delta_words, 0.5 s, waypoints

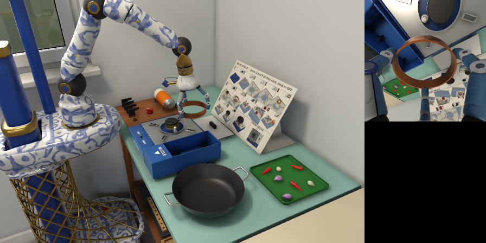R 14 549 1075, 12 99 -1, 61 -6 79, 112, tips 0 -66 147, 55 31 147, -55 31 147. Base. Camera 738, -2 50 87, 100 5 0

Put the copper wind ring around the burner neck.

R left 88 down 70 away 45 ccw 2 tipleft 1 close 15t500515501i480489500m520489501 B500500500
